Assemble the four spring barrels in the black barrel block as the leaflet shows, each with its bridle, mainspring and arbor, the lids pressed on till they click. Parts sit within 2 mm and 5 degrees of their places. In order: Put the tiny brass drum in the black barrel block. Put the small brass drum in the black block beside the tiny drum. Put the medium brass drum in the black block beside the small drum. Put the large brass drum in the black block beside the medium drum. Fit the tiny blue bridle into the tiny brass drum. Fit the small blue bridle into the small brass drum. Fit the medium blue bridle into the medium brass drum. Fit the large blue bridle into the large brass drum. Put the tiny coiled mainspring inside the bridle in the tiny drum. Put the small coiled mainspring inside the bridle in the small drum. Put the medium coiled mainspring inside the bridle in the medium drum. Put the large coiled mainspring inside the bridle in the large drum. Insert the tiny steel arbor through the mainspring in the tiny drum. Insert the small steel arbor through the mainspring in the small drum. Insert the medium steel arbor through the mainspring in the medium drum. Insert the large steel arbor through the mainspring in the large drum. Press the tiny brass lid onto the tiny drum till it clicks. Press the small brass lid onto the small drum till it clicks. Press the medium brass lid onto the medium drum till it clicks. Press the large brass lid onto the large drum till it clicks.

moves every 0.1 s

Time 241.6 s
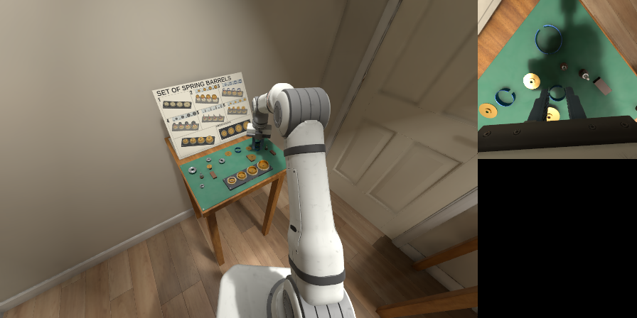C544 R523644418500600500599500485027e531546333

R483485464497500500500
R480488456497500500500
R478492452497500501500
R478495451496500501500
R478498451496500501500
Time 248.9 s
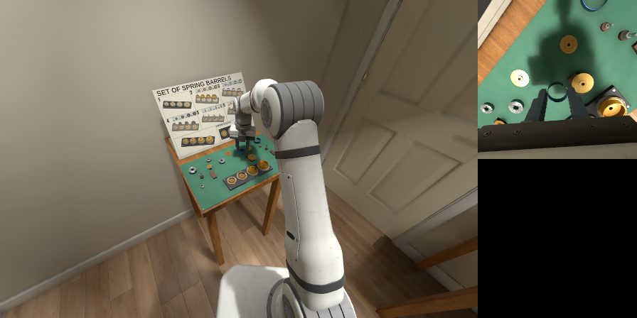C544 R505640405499600496599500486033e524539325

R521496449495499500500
R519498454495500500500
R516500462495500500500
R511502474496499501500
R507502483496499501500
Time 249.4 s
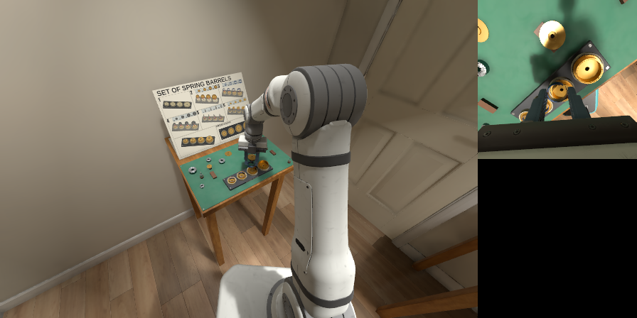C544 R514639384498599489599500487033e529530313

R504502491
R502502495
hold
hold
hold
R500501500
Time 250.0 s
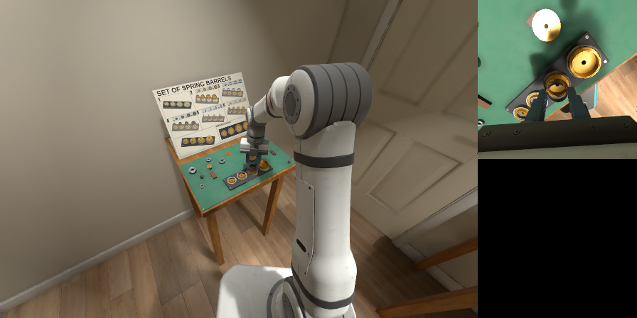C544 R515640381498599487599500487033e530529312

R500503500
R500505500
R500506500502500499500
R500505500507500499500
R500504500511500499500
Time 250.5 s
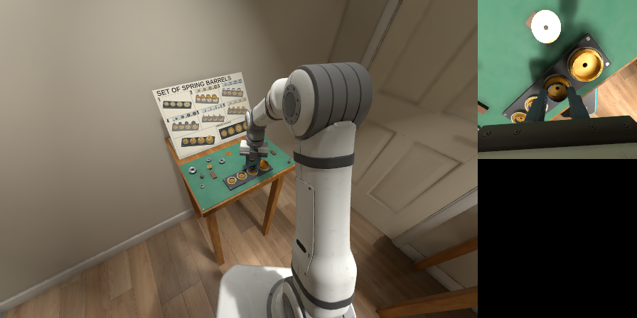C544 R515642381499600493599500487033e530529311

R500503499510500499500
hold
hold
hold
R500500500500500500508
hold
